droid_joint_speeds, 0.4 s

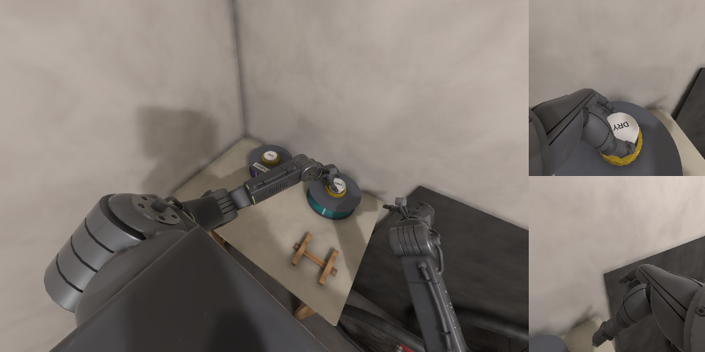R joints 25 16 -40 100 -19 -64 109, 615 -71 176, 62 46 -64, 68 -72 13, 61, tips 13 -11 103, 13 89 104, 5 37 63, -8 34 56, -18 33 50. L joints 28 23 -29 81 36 -43 51, 632 129 100, 17 -64 -75, -96 -27 1, 35, tips 13 -6 105, 13 -69 105, 5 -38 53, -8 -35 47, -18 -35 43. Torso joints 853. Base. Camera 112 51 670, 49 42 -76, 65 -76 0

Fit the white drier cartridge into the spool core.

[0.00, 0.00, 0.00, 0.00, 0.00, 0.00, 0.00, 0.24, 0.000, 0.000, 0.000, 0.000, 0.000, 0.000, 0.000, 0.000, 0.000, 0.000, 0.000, 0.000, 0.000, 0.000, 0.000, -0.01, -0.01, -0.01, -0.06, 0.01, 0.06, -0.04, 0.75, 0.000, 0.000, 0.000, 0.000, 0.000, 0.000, 0.000, 0.000, 0.000, 0.000, 0.000, 0.000, 0.000, 0.000, 0.000, 0.000, 0.000, 0.000, 0.000]
